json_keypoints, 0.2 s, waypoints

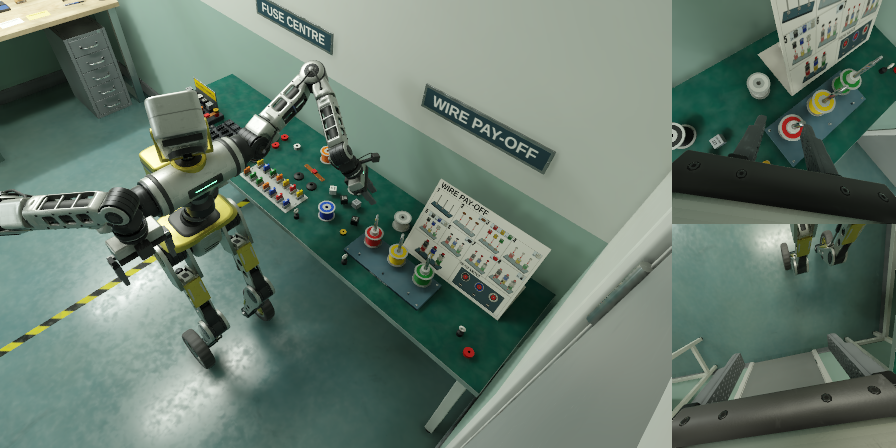R 297 -274 436, 0 0 -100, 0 100 0, 110. L 391 451 235, 43 37 -82, 64 -77 0, 46. Base. Camera 1003 -407 1315, -43 48 -77, 71 71 4
{"right": {"points": [296.5, -273.8, 556.5, 296.4, -338.7, 436.4, 296.6, -208.7, 436.5]}, "left": {"points": [338.7, 406.5, 333.4, 412.1, 425.2, 234.5, 369.4, 476.1, 234.8]}, "base": [0.0, 0.0, 0.000]}

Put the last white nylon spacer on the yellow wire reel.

{"right": {"points": [296.3, -273.7, 556.7, 296.4, -338.7, 436.7, 296.5, -208.7, 436.7]}, "left": {"points": [295.9, 428.1, 344.3, 369.1, 447.5, 245.4, 326.2, 498.2, 245.9]}, "base": [-0.2, 0.0, 0.000]}
